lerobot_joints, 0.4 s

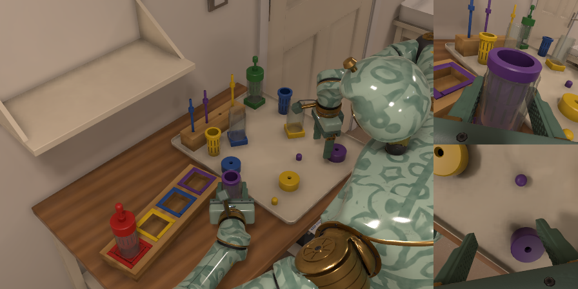R joints 110 73 -107 135 -124 98 -15, 367 -292 84, 1 1 -100, 74 -67 0, 76. L joints 67 44 -95 120 -32 -32 -72, 478 -2 83, 59 -79 -13, -80 -60 1, 54. Torso joints 264. Base. Camera -66 707 1017, 48 -58 -66, -79 -61 -4
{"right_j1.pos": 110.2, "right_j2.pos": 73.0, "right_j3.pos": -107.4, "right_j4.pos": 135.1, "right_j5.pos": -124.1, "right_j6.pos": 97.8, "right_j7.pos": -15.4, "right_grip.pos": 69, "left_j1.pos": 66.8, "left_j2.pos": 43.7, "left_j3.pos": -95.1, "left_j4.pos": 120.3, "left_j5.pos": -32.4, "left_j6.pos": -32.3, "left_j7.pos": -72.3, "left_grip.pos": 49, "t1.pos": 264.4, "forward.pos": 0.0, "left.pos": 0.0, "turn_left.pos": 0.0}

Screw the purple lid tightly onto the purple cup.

{"right_j1.pos": 109.1, "right_j2.pos": 86.1, "right_j3.pos": -110.1, "right_j4.pos": 135.2, "right_j5.pos": -128.0, "right_j6.pos": 97.4, "right_j7.pos": -33.3, "right_grip.pos": 69, "left_j1.pos": 66.8, "left_j2.pos": 43.7, "left_j3.pos": -95.1, "left_j4.pos": 120.2, "left_j5.pos": -32.4, "left_j6.pos": -32.3, "left_j7.pos": -72.3, "left_grip.pos": 40, "t1.pos": 264.4, "forward.pos": 0.0, "left.pos": 0.0, "turn_left.pos": 0.0}
